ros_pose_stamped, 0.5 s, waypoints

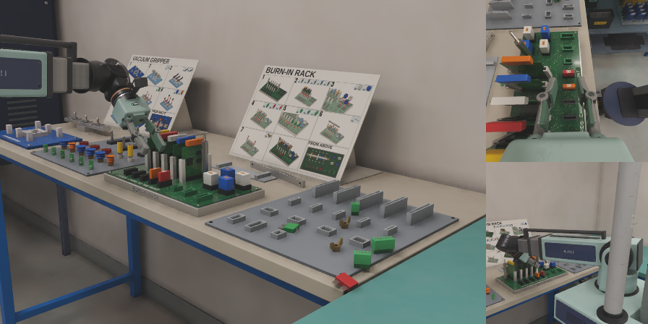R 569 -9 104, 0 -76 -66, -100 -1 1, 35. Base. Camera -149 -1077 390, 67 70 -25, 73 -69 0
pose: {position: {x: 0.5688, y: -0.0092, z: 0.1044}, orientation: {x: 0.646, y: -0.640, z: 0.292, w: 0.295}}
gripper: {position: 0.0350}
base: {forward: 0.0000, left: 0.0000, turn_left: 0.000}

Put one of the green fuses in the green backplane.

pose: {position: {x: 0.6612, y: -0.0281, z: 0.1744}, orientation: {x: 0.726, y: -0.651, z: 0.149, w: 0.162}}
base: {forward: -0.0005, left: 0.0000, turn_left: 0.000}
